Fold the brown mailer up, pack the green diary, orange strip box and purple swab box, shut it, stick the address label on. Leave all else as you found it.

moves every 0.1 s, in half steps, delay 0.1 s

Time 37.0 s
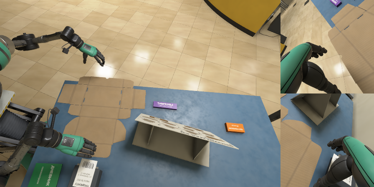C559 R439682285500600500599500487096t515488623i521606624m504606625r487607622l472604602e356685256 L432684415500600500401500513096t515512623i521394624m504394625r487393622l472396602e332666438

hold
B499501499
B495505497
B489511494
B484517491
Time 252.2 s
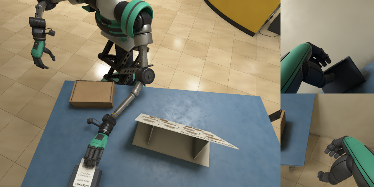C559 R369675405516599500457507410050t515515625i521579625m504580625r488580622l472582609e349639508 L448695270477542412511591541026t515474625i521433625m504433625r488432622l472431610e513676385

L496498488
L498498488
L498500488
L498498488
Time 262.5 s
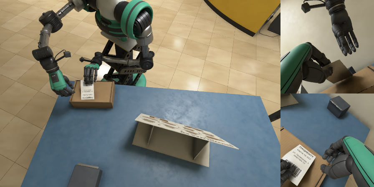C559 R415676358521596518519514403012t515533624i521560626m504560626r488561622l472563610e375640452 L430682375494537407502593537000t516459623i521449626m505447624r487450621l472451609e519695433

R534516507e503504499 L501522513
R539518509 L499522513
R544522509 L499520513
R545526512 L501520513
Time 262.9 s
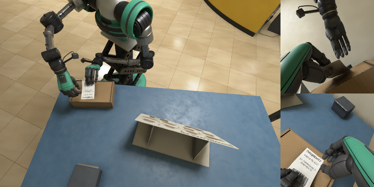C559 R423680359521596518519514403012t515533624i521560626m504560626r488561622l472563610e376642452 L430687378494537407503593537000t516459623i521449626m505447624r488450621l472451609e519695434

R543528511 L501512509
R537528511
R526526506 L500500500
R516526504
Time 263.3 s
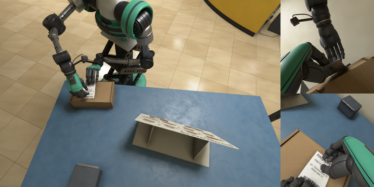C559 R431686361521596518519514403012t515533624i521560626m504560626r488561622l472563610e377645451 L430688379494537407502593537000t516459623i521449626m505447624r488450621l472451609e519695434

R507526503
R504524502
R500514500
hold
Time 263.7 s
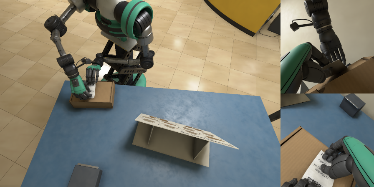C559 R432690361521596518519514403011t515533624i521560626m504559625r488561622l472563610e378647452 L430688379494538408502593537000t516459623i521448626m505447624r488450621l472451609e519695434

Rm500501500
Rm500502500
hold
R499508502
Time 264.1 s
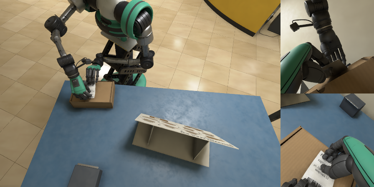C559 R432690361521596517519513403012t515533624i521560626m504560625r488561621l472563610e378647452 L430688379494538408502593537000t516459623i521448626m505447624r488450621l472451609e519695434

R499512502
R499512502
R499514502
Rm500503502r499502501
R498516504
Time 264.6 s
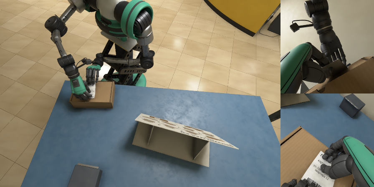C559 R432691361521596517519513403011t515533624i521560626m504559624r488559620l472563610e378647452 L430688379494538407502593537000t516459623i521448626m505447624r488450621l472451609e519695434

Rr499503502
Rm500505503r499504502
Rr499505503
Rm500506504
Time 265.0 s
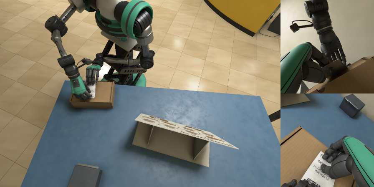C559 R432691361520597516519512403011t515533624i521560626m504558624r488559620l472563610e378647452 L430688379494537407502593537000t516459623i521448626m505447624r488450621l472451609e519695434

Lt501493498i500507498m500502499
Rm500507504r499506503 Lt500498499i500502499m500501499
R497518503 Lt500501500i500499500m500499500r500499500
Rm500508504r499506503 L499498497t500501500i499498500m500498500r500498500l500498500
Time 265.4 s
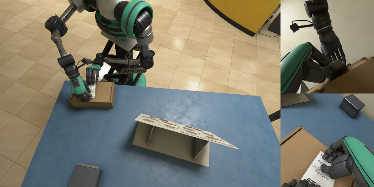C559 R432690361520597516519512403011t515533624i521560626m504558625r488559621l472563610e378647452 L430688379494537407502593537000t516461624i521449626m504448624r488450621l472451609e519695434

Rr499507503 Lt500500499i500493501m500497500r500497500l500497500
Lt500501499i500494500m500497500r500497500l500496500
Rm500509504r499508503 Lt500505500i500489501m500494501r500493500l500493500
L500500500t500509501i500490499m500493501r500491500l500486500
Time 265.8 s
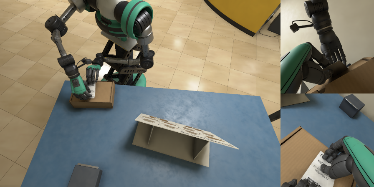C559 R432690361520597516519512403011t515533624i521560626m504558625r488559621l472563610e378647452 L430688379494537407502593537003t515463623i521446626m504444624r488447621l472447609e519695434

Lt500510501m500494501r500491501l500489500
R498518504m500510504r498509503 Lt500508500l500493500
Lt500506500l500497500
Rm500510504 Lr500499500
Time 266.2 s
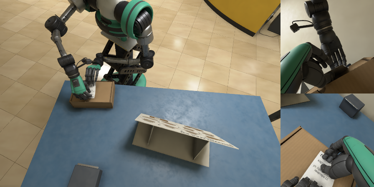C559 R432690361520597516519512403012t515533624i521560626m504560625r488560621l472563610e378647452 L430688379494537407502593537021t515473624i521437625m504437625r488437622l472435609e519695434

Lt499503500
R497518501r499509503 L498500499
Lt499502501
Rm499509503
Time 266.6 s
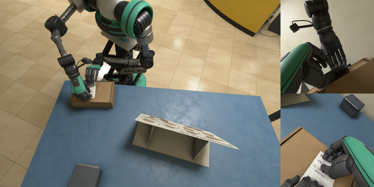C559 R432690361520597516519512403012t515533624i521560626m504560625r488560621l472563610e378647452 L430688379494537407502593537022t515473624i521437626m504437625r487436622l472434609e519695434

L501500498t499501501
Rr499510503 Lt499500500
Lt499499500
L499500497t499498500
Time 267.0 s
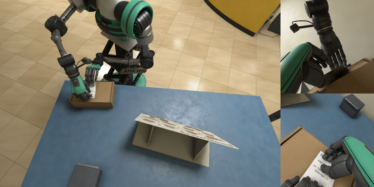C559 R432690361520597516519512403012t515533624i521560626m504561625r487560621l472563610e378647452 L430688379494537407502593537022t515474625i521437626m504437625r487436622l472434609e519695434

hold
Lt499498500
hold
L500502496
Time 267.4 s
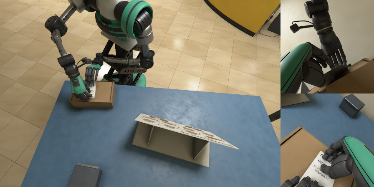C559 R432690361520597516519512403012t515533624i521560626m504561625r487560621l472563610e378647452 L430688379494537407502593537020t515472625i521437626m504437625r487436622l472434609e519695434

L500502494t500499499
Rm499508503
Rr499510503
L499500497
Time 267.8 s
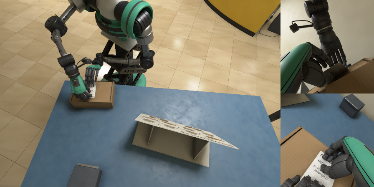C559 R432690361520597516519512403012t515533624i521560626m504561625r487561621l472563610e378647452 L430688379494537407502593537019t515471624i521437626m504437625r487436622l472434609e519695434

hold
Rm499507503 Lt499501500
hold
Lt500501501
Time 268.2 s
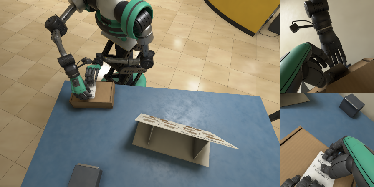C559 R432690361520597516519512403012t515533624i521560626m504561625r487561621l472563610e378647452 L430687379494537407502593537019t515471624i521437626m504437625r487436622l472434609e519695434

L498502499
Rr499511503 L498502504
L500502506
L499500508
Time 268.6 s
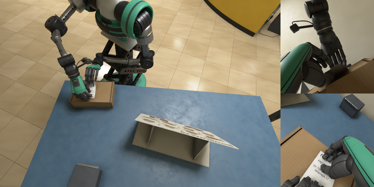C559 R432690361520597516519512403012t515533624i521560626m504561625r487561621l472563610e378647452 L430688379494537407502593537021t515472625i521437626m504437625r487436622l472434609e519695435

L498500510t500498500
L498502510
L501502509
Rm500506504 L501500509
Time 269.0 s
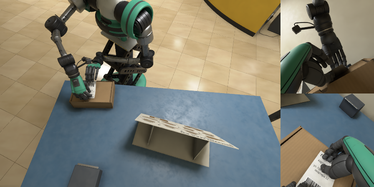C559 R432690361520597516519512403012t515533624i521560626m504561625r487561621l472563610e378647452 L430688382494537407502593537019t515471625i521437626m504437625r487436622l472434609e519695436

L499500508
L499500508
R497518501505500498500 L500502506
Rm499507503 L499502508
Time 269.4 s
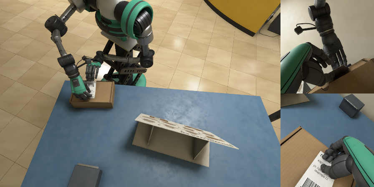C559 R432690361520597516519512403012t515533624i521560626m504560626r487562621l472563610e378647452 L430687385494537407502593537018t515470625i521437626m504437625r487436622l472434609e519695437

Rr499509504 L498500506
L499500502
hold
Rm499506502r499509503
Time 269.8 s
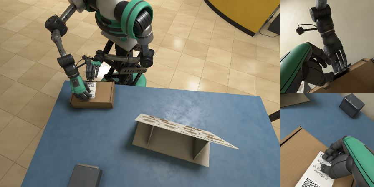C559 R432690361521596517519513403012t515533624i521560626m504561626r487562622l472563610e378647452 L430687386494537407502593537018t515470625i521437626m504437625r487436622l472434609e519695437

hold
Rt500498500i500502500m500508502r499511503l500502500 L501500507
Rm500509502 L505500526
R499514502m500509502r499512502 L515500538500498500500
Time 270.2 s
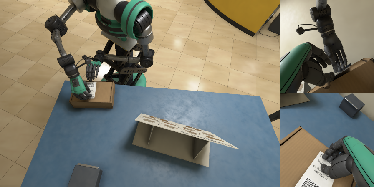C559 R432690361520596517519513403014t515532624i521561626m504561626r488562622l472564610e378647452 L430687388494537407502593537018t515470625i521437626m504437625r487436622l472434609e520695439

R499506502m500508502 L526504543502496501500
R499500502503500499500 L537506543500494500500
R498494504500502500500m500505501 L547510545500492500500e529490514
R496494509496506505500r499506502 L540508535500492500500e521494502
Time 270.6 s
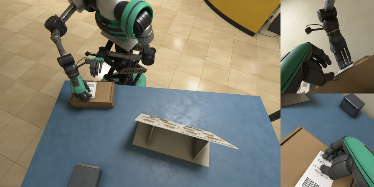C559 R432689362520596517519513403018t515532624i521562626m504567627r487568623l472565610e378647452 L436688397497538407501593538018t515470625i521437626m504437625r487436622l472434609e525693443

R495496517490510509500m500497499r500502501 L520504519e508498497
R495500524486512514500m500494499r501494499
R495502528485512516500m500494499r501491498
R497506524488510514500r500492498
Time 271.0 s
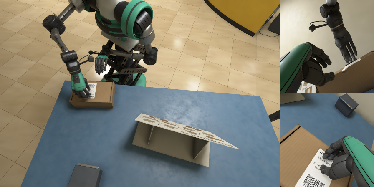C559 R430689365513599508511506401017t515531624i521562626m504565626r487569624l472565610e373647456 L441689401499538407500593538018t515470625i521437626m504437625r487436622l472434609e526693442

R498514514492506510500
R500520506496504505500r500498499
R499522502
R499520502
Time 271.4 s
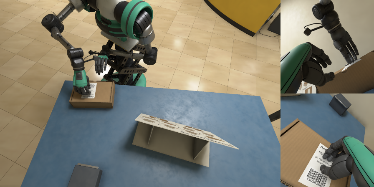C559 R430691368508600501506501400015t515531624i521562626m504562625r487563622l472565610e371648458 L441689401499538407500593538018t515470625i521437626m504437625r487436622l472434609e526693442

Ri500501500m500501501
R498512504m500502501
R498500504 L499500497
R500490506i500501500
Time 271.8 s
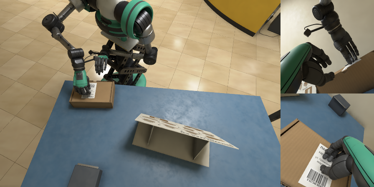C559 R430691368508600501506500400015t515531624i521562625m504562624r487563621l472565610e371648458 L441689401499538407500593538018t515470625i521437626m504437625r487436622l472434609e526693442

R499482513m500501501
R500482522
R501492530e483494515
R500502532m500499500
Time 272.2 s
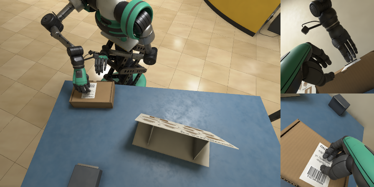C559 R430689371508600502506501400016t515531624i521562625m504563626r487563621l472565610e369647460 L440689401499538407500593538018t515470625i521437626m504437625r487436622l472434609e526693442

R501506530
R499512523
R501520513
R500522504
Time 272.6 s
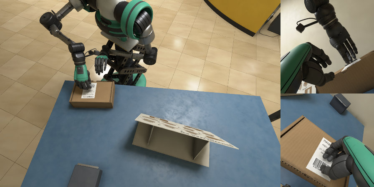C559 R430691377508600502506501400016t515531624i521563625m504562626r487563621l472565610e367649464 L440689401499538407500593538018t515470625i521437626m504437625r487436622l472434609e526693442

R500516500
R499516502
Rm500502501
hold
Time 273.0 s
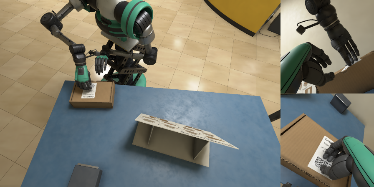C559 R430692377508600500506500400015t515531624i521562625m504561624r487563621l472565610e367649464 L441689401499538407500593538018t515470625i521437626m504437625r487436622l472434609e526693442

Rm500503502
hold
Ri500501501m500504502
Rm500504503
hold
Rm500505503
L500500500
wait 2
Rm500506503
hold
R501514503
R499506502m499507503
R498498504
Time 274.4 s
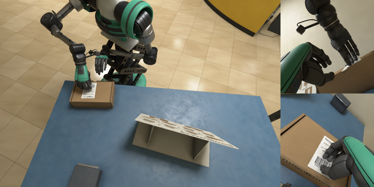C559 R430692377507600501506500400016t515531624i521563626m504562625r487563621l472565610e367649464 L441689401499538407500593538018t515470625i521437626m504437625r487436622l472434609e526693442

R498492506505500498500m499506503
R499488508507500499500
R501490518512498498500m500502501
R505492526514498497500m501496498
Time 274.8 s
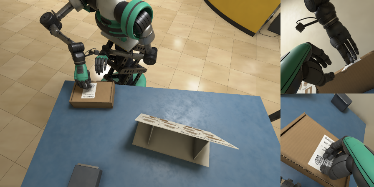C559 R430690380509599506506506400019t515531624i521563626m503568628r487563621l472565610e366648464 L441689401499538407500593538018t515470625i521437626m504437625r487436622l472434609e526693442

R503498525514498497500m501495498
R503504520512498498500
R502514512507498499500m500498499
R502520505503500499500
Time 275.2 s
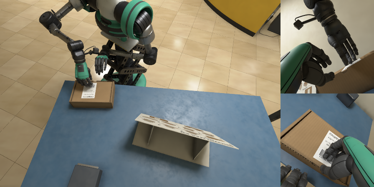C559 R430691384510599514508513401016t515531624i521563626m504563626r487563621l472565610e366648464 L441689401499538407500593538018t515470625i521437626m504437625r487436622l472434609e526693442

R500518500
R499516502
Rm500502501
Ri500501500
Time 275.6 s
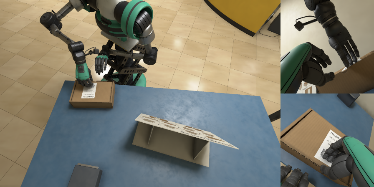C559 R431692384510599513507512401014t515531624i521561625m504560624r487563621l472565610e366649464 L441689401499538407500593538018t515470625i521437626m504437625r487436622l472434609e526693442

Rm500503502
Rm500504502
Ri500502500
Rm500505502
R498510504t500497500i500505501m500508503r500504500l500503500
R497488503t500491500i500512501m500516503r501508500l500508500e496486498
R490464503t500486500i499519500m500519502r501515500l500512500
R471448501498502499500t500486500i500516500m500522500r500513500l500513500
